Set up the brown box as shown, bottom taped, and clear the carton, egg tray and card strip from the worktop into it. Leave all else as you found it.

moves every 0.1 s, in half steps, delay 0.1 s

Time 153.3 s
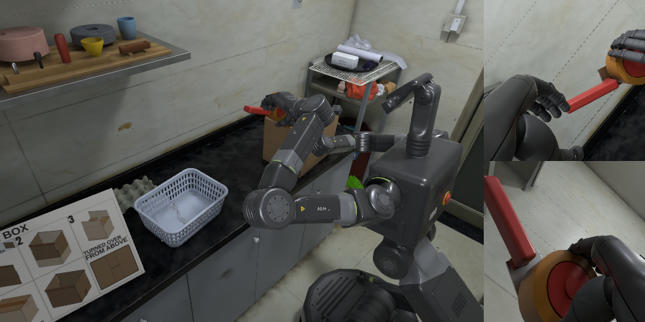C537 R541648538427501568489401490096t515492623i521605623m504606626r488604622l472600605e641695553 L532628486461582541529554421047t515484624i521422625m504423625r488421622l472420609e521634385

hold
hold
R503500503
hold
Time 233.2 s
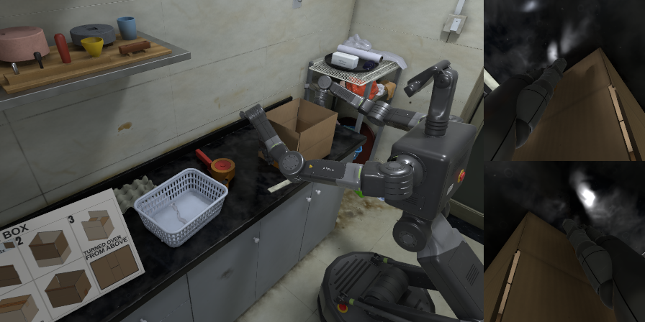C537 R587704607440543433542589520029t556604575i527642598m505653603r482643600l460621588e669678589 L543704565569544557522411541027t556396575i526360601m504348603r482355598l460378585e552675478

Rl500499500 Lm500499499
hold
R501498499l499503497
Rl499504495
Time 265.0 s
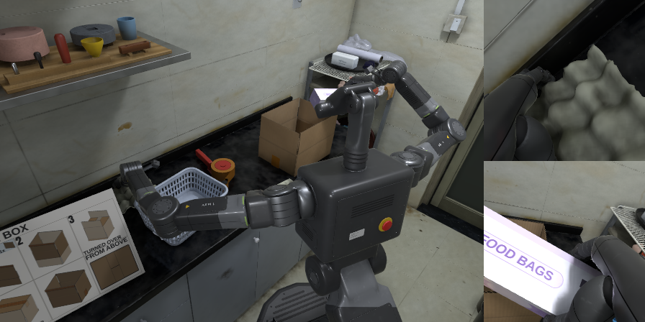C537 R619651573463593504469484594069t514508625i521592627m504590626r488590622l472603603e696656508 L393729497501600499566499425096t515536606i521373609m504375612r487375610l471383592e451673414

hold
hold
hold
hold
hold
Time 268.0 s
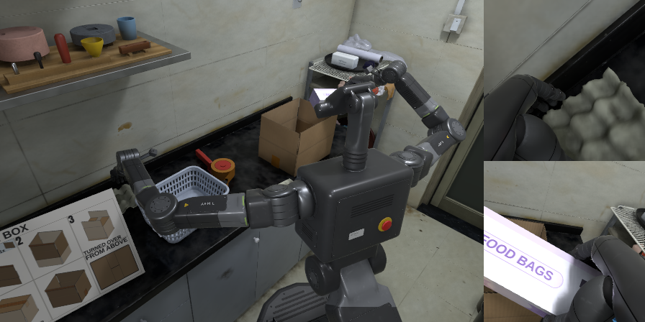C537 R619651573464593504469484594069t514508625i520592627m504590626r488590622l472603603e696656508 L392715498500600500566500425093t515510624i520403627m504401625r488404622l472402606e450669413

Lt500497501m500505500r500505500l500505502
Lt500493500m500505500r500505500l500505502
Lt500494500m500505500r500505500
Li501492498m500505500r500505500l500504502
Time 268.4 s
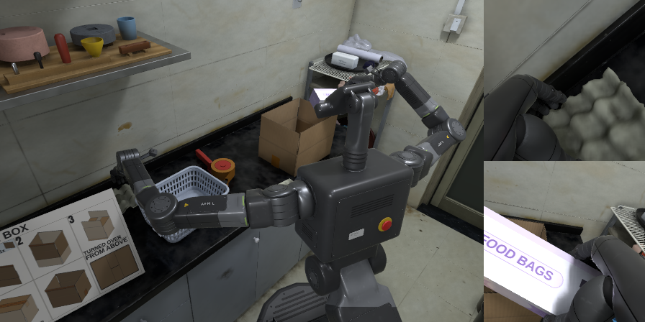C537 R619651573464593504469484594069t514508625i520592627m504590626r488590622l472603603e696656508 L392715498500600500566500425084t515504625i520404627m504407625r488410622l472407608e450669413

Lt500495500m500505500r500505500l500508501
Lt500494500m500505500r500505500
Lt500494500m500505500r500505500
Lt500495500m500505500r500505500l500504500
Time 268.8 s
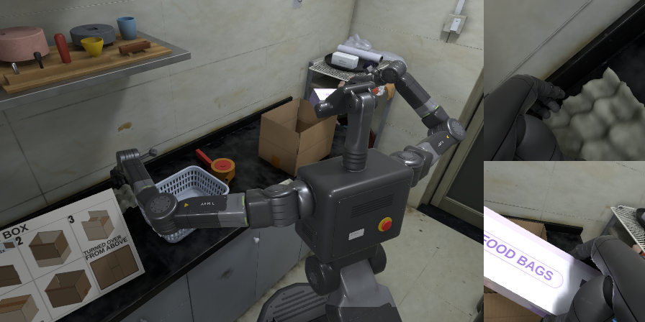C537 R619652573464593504469484594069t514508625i520592627m504590626r488590622l472603603e696656508 L392715498500600500566500425078t515498624i521396625m504413625r488416622l472416609e450669413

Lt500495500m500505500r500505500l500505500
Lt500494500m500505500r500505500l500505500
Rt501527497i500494501m500483498 Lt500495500m500505500r500505500l500505500
Lt500495500m500505500r500505500l500505500
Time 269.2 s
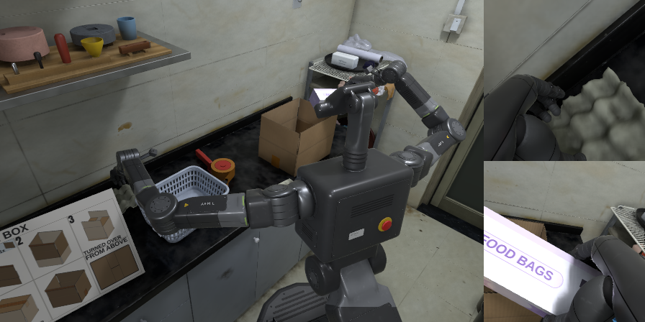C537 R619652573464593504469484594069t514508625i520592627m504590626r488590622l472603603e696656508 L392715498500600500566500425067t515491624i521396625m504420625r488423622l472422609e450669413

Lt500495500m500505500r500505500l500505500
Lt500495500m500505500r500505500l500505500
Lt500496500m500505500r500505500l500505500
Lt500496500m500505500r500505500l500505500
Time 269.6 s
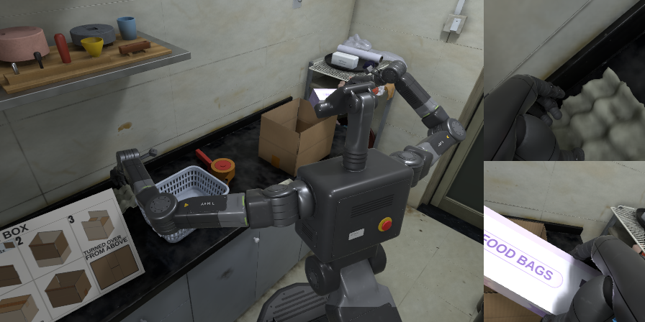C537 R619652573464593504469484594069t515508625i520593627m504590626r488590622l472603603e696656508 L392715498500600500566500425059t515486624i521396625m504426625r488429622l472428609e450669413

Lt500496500m500505500r500505500l500505500
Lt500496500m500505500r500505500l500505500
Lt500496500m500505500r499505500l501505500
Lt500496500m500505500r499505500l501505500
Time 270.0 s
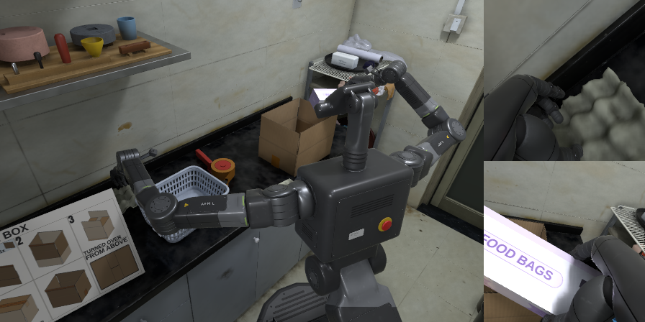C537 R619652573464593504469484594069t515508625i520593627m504590626r488590622l472603603e696656508 L392715498500600500566500425051t515481624i521396625m504433625r488436622l472435609e450669413

Lt500496500m500505500r500505500l500505500
Lt500496500m500505500r500505500l500505500
Lt500496500m500505500r500505500l500505500
Lt500496500m500505500r500505500l500505500
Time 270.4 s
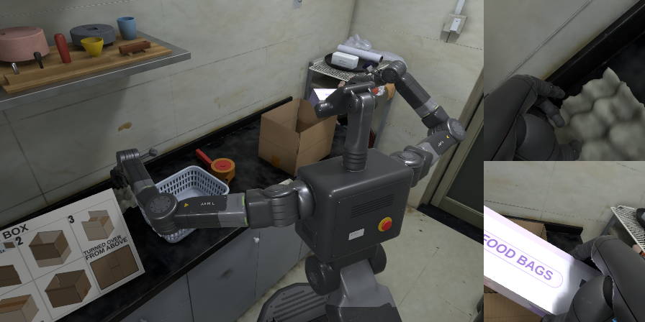C537 R619652573464593504469484594069t515508625i520593627m504590626r488590622l472603603e696656508 L392715498500600500566500425044t515477624i521396625m504439625r487442622l472440609e450669413

Lt500496500m500505500r500506500l500505500
Lt500496500m500505500r500505500l500504500
Lt500496500m500505500
Lt500496500m500505500
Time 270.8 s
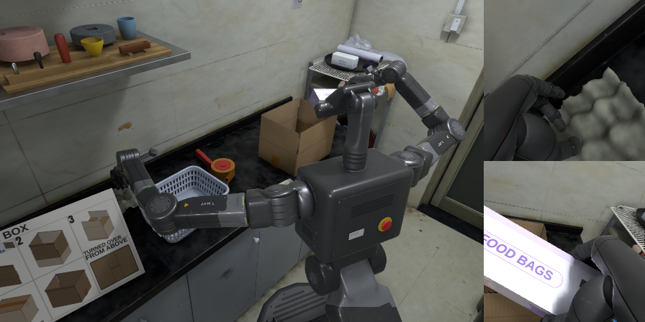C537 R619652573464593504469484594069t515508625i520593627m504590626r488590622l472603603e696656508 L392715498500600500566500425035t515471624i521396625m504446626r487449622l472446609e450669413

Rt499527497i501494501 Lt500496500
Lt499496500
Lt499496500
Lt500496500
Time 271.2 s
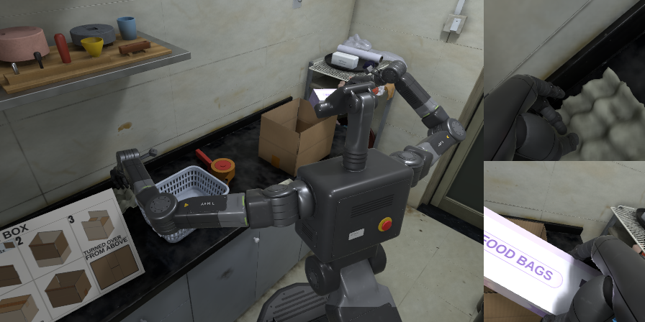C537 R619652573464593504469484594069t515508625i521593628m504590626r488590622l472603603e696656508 L392715498500600500566500425029t515467624i521396625m504449626r487449622l472447609e450669413

Lt500496500
Lt500496500
Lt500496500
Lt500496500
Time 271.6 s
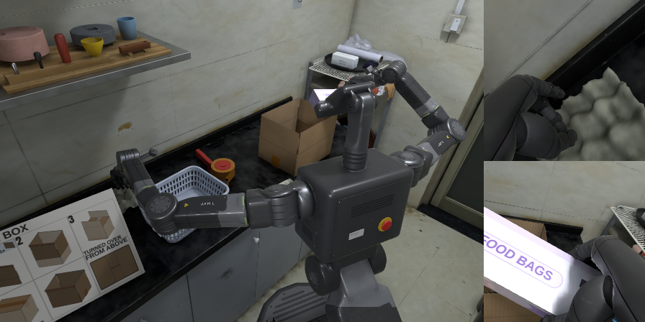C537 R619652573464593504469484594069t515508625i521593628m504590626r488590622l472603603e696656508 L392715498500600500566500425024t515462624i521396625m504449626r487449622l472447609e450669413

Lt500496500
Lt500498499i500501500m500501499r500490501l499492501
Lt501492497i500506502m500503499r500480500l500481500
Lt500498500i500503500m500501500r500501500l500497500
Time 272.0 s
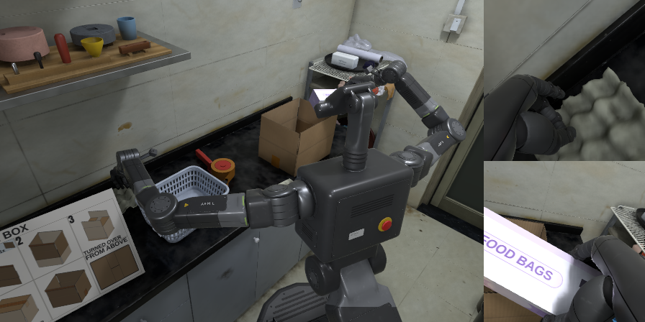C537 R619652573464593504469484594069t515508625i521593628m504590626r488590622l472603603e696656508 L392715498500600500566500425018t516457624i521398625m504450625r487439622l471438610e450669413

Li500505500r500507499l501508499
Li500501499r501507499l501507499
Lr501506499l501507499
Li500495498
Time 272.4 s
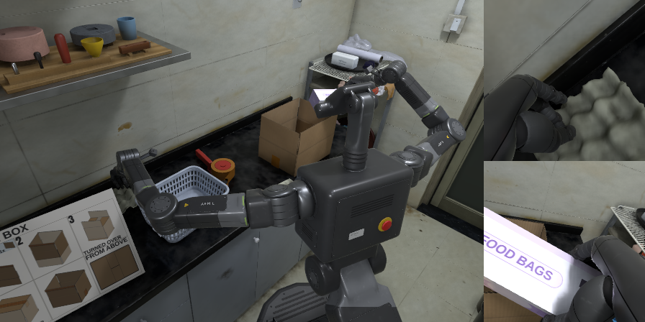C537 R619652573464593504469484594069t515508625i521593628m504590626r488590622l472603603e696656508 L392715498500600500566500425014t516457624i521406627m504449626r488445622l472444609e450669413

Li500495498r500504500
Li500495498
Lt500496498i500494499m500502499r500479500l500481501
Lt501489495i500498499m500503498r500479500l500479500
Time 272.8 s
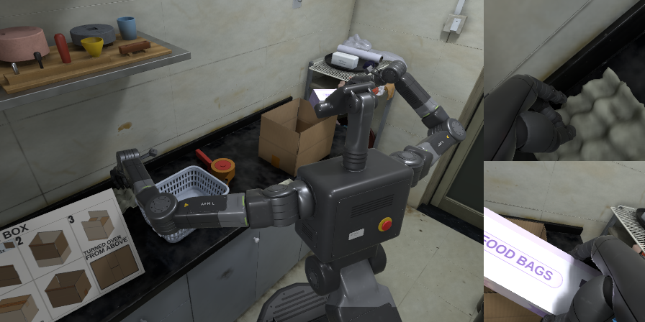C537 R619652573464593504469484594069t515508625i521593628m504590626r488590622l472603603e696656508 L392715498500600500566500425015t516457624i521405627m504449626r488448622l472447609e450669413

Lt501485493i500502500m500505497
Lt499504501i500496499m499500500r500498500l501498499
Lt498508504i500500499m500499501r500505500l500505500
Lt498509504
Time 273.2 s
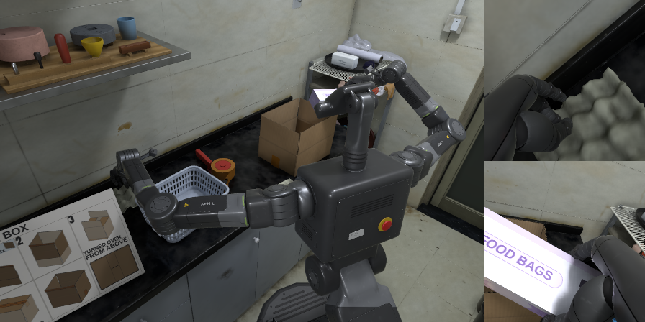C537 R619652573464593504469484594069t515508625i521593628m504590626r488590622l472603603e696656508 L392715498500600500566500425011t516452623i521401626m504451625r488431622l472430609e450669413

Lr500505500l500505500
Li500503499r500505500l500505500
Li500504500r500505500l500505500
Lt499520501i500527500m500479502r500495500l500495500
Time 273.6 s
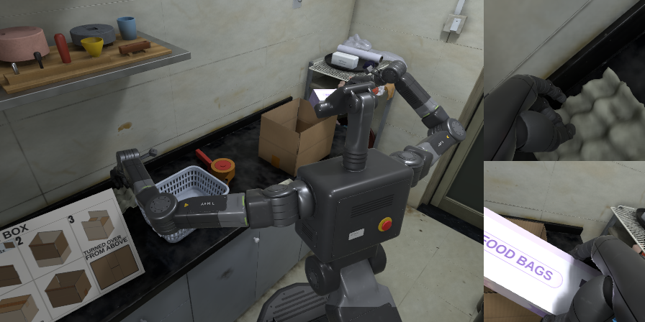C537 R619652573464593504469484594069t515508625i521593628m504590626r488590622l472603603e696656508 L392715498500600500566500425012t516455624i521406625m504450625r488437622l472436609e450669413

Lt499521500i500520500m500479500r500490500l500489500
Lt499526500i500508499m500476499r500488500l500487501
Ri499494500m501483498 Lt500522500i500490500m500481499r500486500l500482500
Lt500521500i500484500m500482500r500485501l500482499
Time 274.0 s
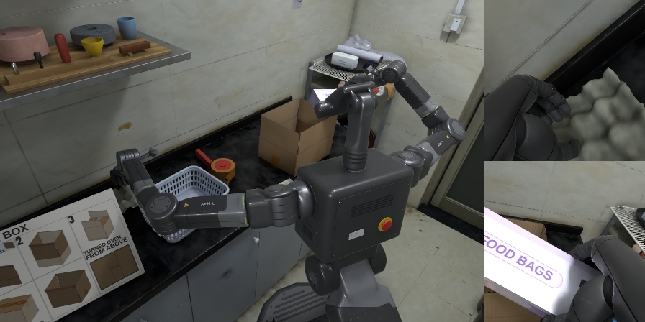C537 R619652573464593504469484594069t515508625i521592627m504590626r488590622l472603603e696656508 L392715498500600500566500425046t515483625i521421626m504423625r488425622l472421610e450669413

Lt500519500i500483500m500481500r500482501l501482496
Lt500519500i500483500m500482500r500482499l501486495
Lt500518498i500488499m500482499r500482498l500487493
Lt500517494i500485494m500483496r500482496l500488493
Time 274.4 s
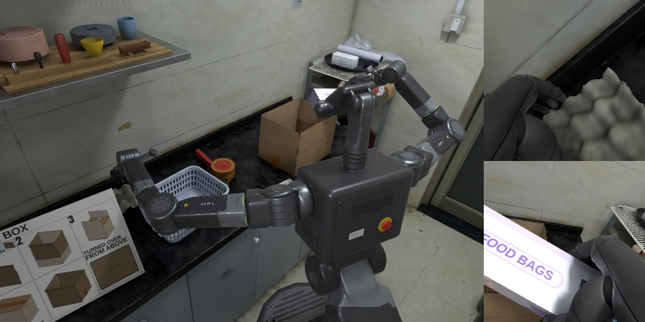C537 R619652573464593504469484594069t515508625i520592627m504590626r488590622l472603603e696656508 L392715498500600500566500425094t515508624i521398626m504399626r488402622l473400605e450669413

Lt500516492i500484491m500483492r500480492l500487491
Lt500516491i500477487m500482489r500481490l499485488
Lt500516489i500482487m500486490r500483489l497483486
Lt501513490i500486489m500488491
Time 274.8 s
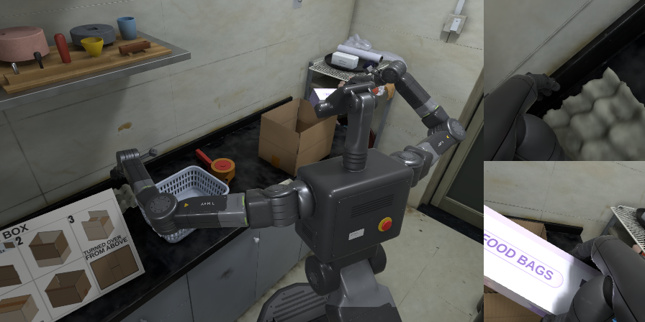C537 R619652573464593504469484594069t515508625i520592627m504590626r488590622l472603603e696656508 L392715498500600500566500425096t515528614i521377614m504377615r487377611l472385594e450669413

Lt500508492m500492493r500492493
Ll499496495
Lt498501499l499496495
L498504499497498497500t500500499
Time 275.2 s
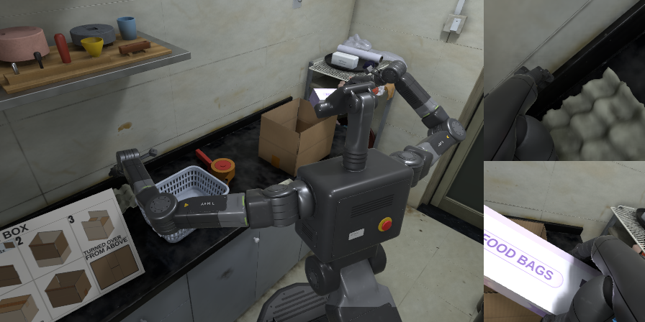C537 R619652573464593504469484594069t515508625i520592627m504590626r488590622l472603603e696656508 L392715498500600500566500425096t515536606i521370607m504369608r487370604l470379588e450669413

L496520500489496491500
L495530502486498488500t501500500l499497496
L497532501487498488500
L498528499490498492500
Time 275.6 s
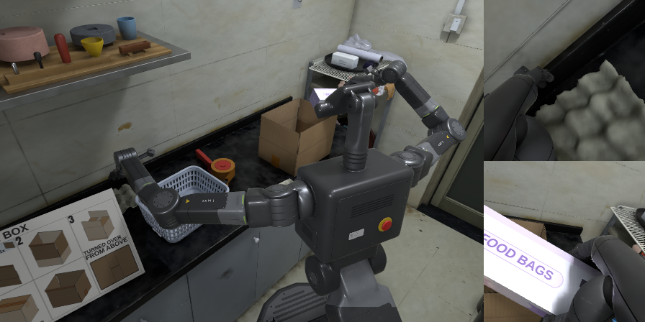C537 R619652573464593504469484594069t515508625i520592627m504590626r488590622l472603603e696656508 L391720498507599492567490426096t515536606i521370607m504369608r487369604l470377586e451670420

L501524498
L501522498498500499500
L501522498
L503518497
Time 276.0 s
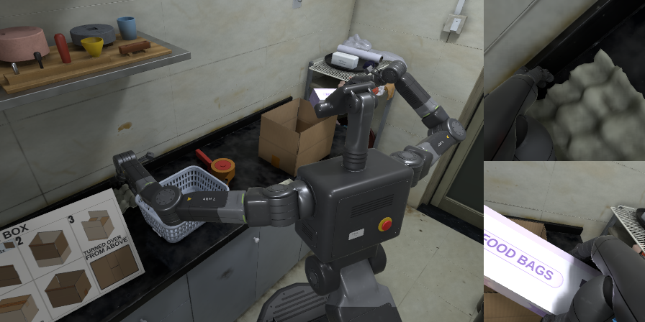C537 R619651573464593504469484594069t515508625i520592627m504590626r488590622l472603603e696656508 L391727498510599489567485427096t515536607i521370607m504369608r487369604l470377585e452672425

L505510493
Rt498527497 L506500492501500503500
L507496492503500503500
L507500492504500502500e496494479
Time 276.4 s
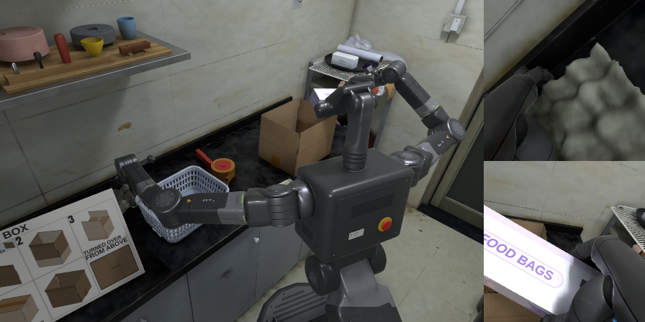C537 R619651573464593504469484594069t514508625i520592627m504591626r488590622l472603603e696656508 L392729496509599490567487427096t515536607i521370607m504369608r487369604l470377585e452673422

L504502495504500502500
L503500499505500504500
L503502499505500504500
L502502496505500504500
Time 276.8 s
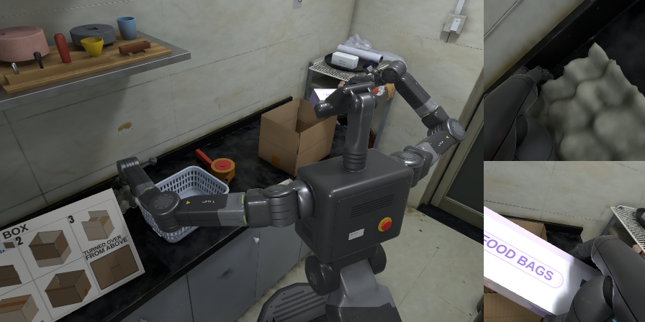C537 R619652573464593504469484594069t514508625i520592627m504591626r488590622l472603603e696656508 L392729496507600493567490427096t515536606i521370607m504369608r487369604l470377585e451673418

L501502498505500504500
L501502498505500504500
Li500501500
L501504498
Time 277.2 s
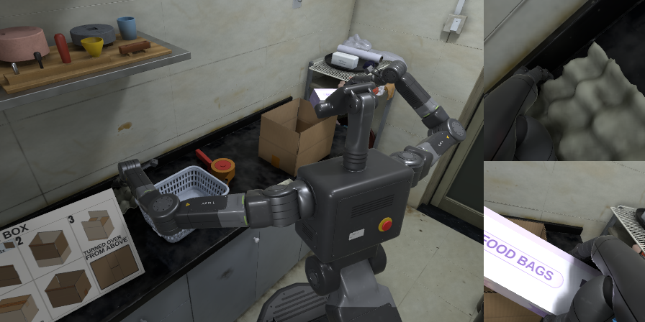C537 R619651573463593504469484594069t514508625i520592627m504591626r488590622l472603603e696656508 L392729496504600496567494426096t515537606i521370607m504369608r487369604l470377585e451673416

Lt499500500
hold
Li500505504m500505505r500505505l501502503
L501502498i501500500
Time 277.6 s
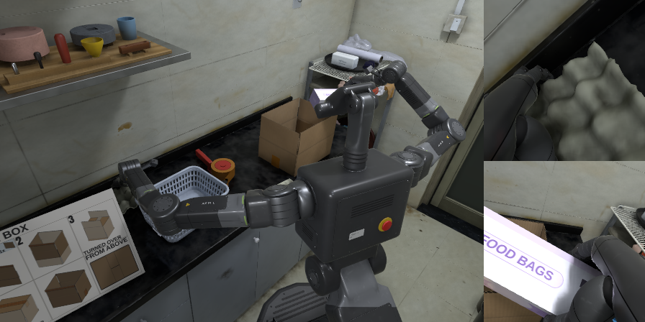C537 R619652573463593504469484594069t514508625i520592627m504591626r488590622l472603603e696656508 L392730496505600495567493426096t515537606i521370607m504369608r487369604l470377585e451673416

Lm500505504r500505504l502505505
Li500499499m500505504r500506504l501504504
Lm500505504r500503502l501503503
Lt500496503i499502501m500501500r501500500l500500501
Lt500494505i500503502
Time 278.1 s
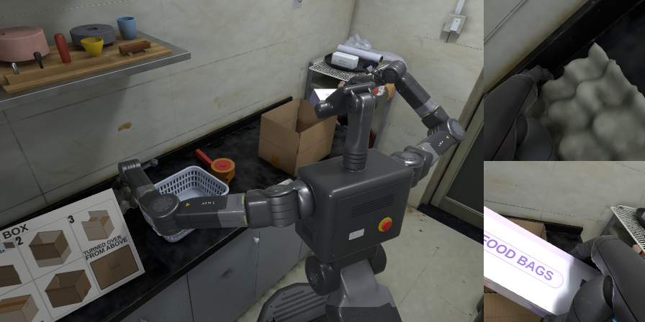C537 R619652573464593504469484594069t514508625i520592627m504591626r488590622l472603603e696656508 L392729496505600495567494426096t515537606i521370607m504375614r487376610l471382591e451673417

Rt500527497r500496500
L501502498t500495504r500501500l500499499
Lr499501501
Lm500502501
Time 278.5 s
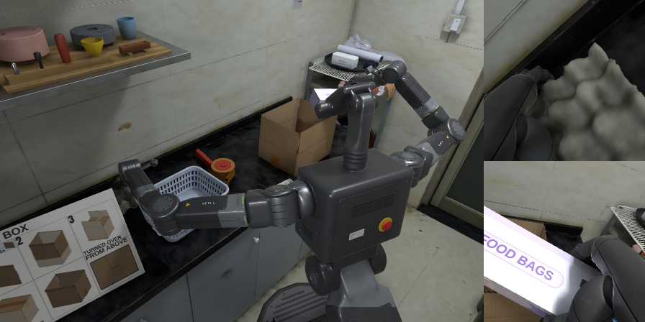C537 R619652573463593504469484594069t514508625i520592627m504591626r488590622l472603603e696656508 L393729496505600495567494426096t515536607i521372608m504374613r488375609l471381591e451673416

Lt499496502
Lr500502501
Ll500501500
hold
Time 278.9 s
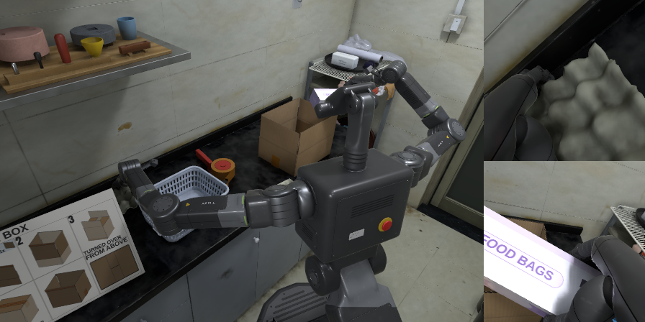C537 R619652573463593504469484594069t514508625i520592627m504591626r488590622l472603603e696656508 L392729496505600495567494426096t515536606i521372608m504375613r487375610l471381590e451673416

hold
Ll500498498
L501500498l499498498
L501498498m501501500
hold
L501498498t500496503
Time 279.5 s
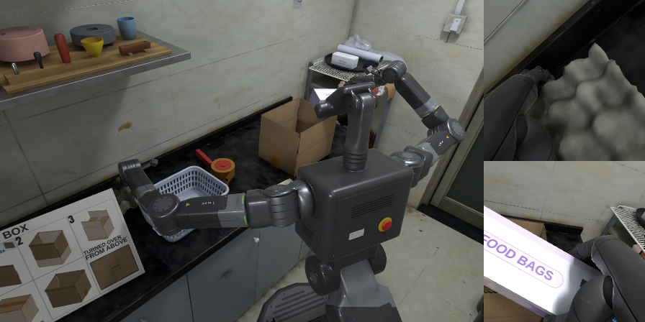C537 R619652573464593504469484594069t514508625i520592627m504591626r488590622l472603603e696656508 L392729496504600495567494426096t515536606i521373608m504375613r487375610l472382592e451673416

L501496498
L501494498m500502501
L501490498
L501490498l500499499
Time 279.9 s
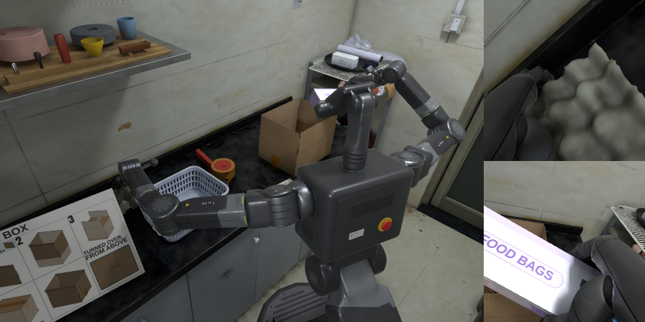C537 R619652573464593504469484594069t514508625i520592627m504591626r488590622l472603603e696656508 L392729496504600495567494426096t515534608i521373609m504375613r487375610l472382592e451672416

L501488498i500501501
L500484500t500499501m500502501
L500478500t500498502l500501500
L503476499t500497503i500501501
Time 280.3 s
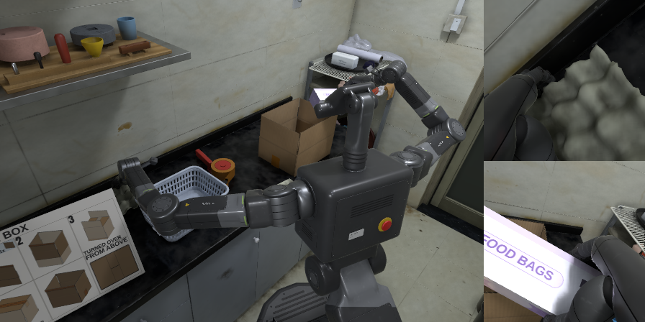C537 R619651573464593504469484594069t514508625i520592627m504591626r488590622l472603603e696656508 L392726496504600496567494426096t515532609i521374609m504377614r488376610l472382591e451672416

L503478499t500496503i500502502m500502501l500501501
L501486498t500498502i500503503m500504503r500504504l500504503
Lt500498502i500504503m500503503l499505504
L501496498i500504503m500503503r500505504l499505504
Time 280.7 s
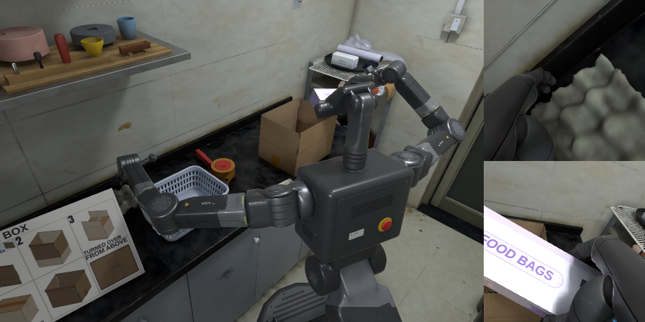C537 R619651573464593504469484594069t514508625i520592627m504591626r488590622l472603603e696656508 L392723496504600496567494426096t515529612i521376611m504379615r488377611l472386595e451671415

Lt500498501i500504503m500504503r500506504l499506504
Lt500497502i500503503m500505503r500506504l500507504
Rt501527497i500494501 Lt500496503i500504503m500505503r500506504l500505503
Lt500496503i500505503m500505503r500506503l500505502
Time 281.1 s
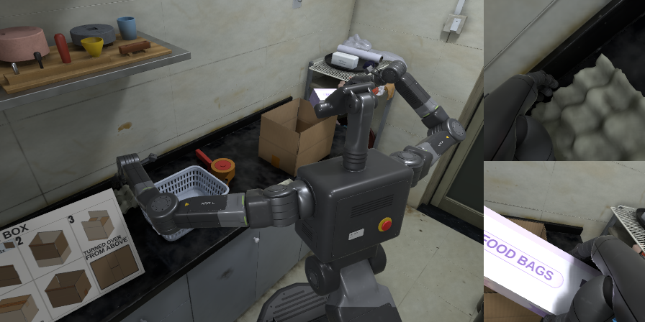C537 R619651573464593504469484594069t514508625i520592627m504591626r488590622l472603603e696656508 L392723496504600496567494426096t515525615i521381616m504384619r488385617l473400604e451671415

Lt500495503i500505504m500505503r500506503l500505503
Lt500495503i500504503m500505503r500506503l500505502
Lt500496502i500505503m500506503r500505502l499505502
Lt500494503i500507504m500506503r500505501l499503501
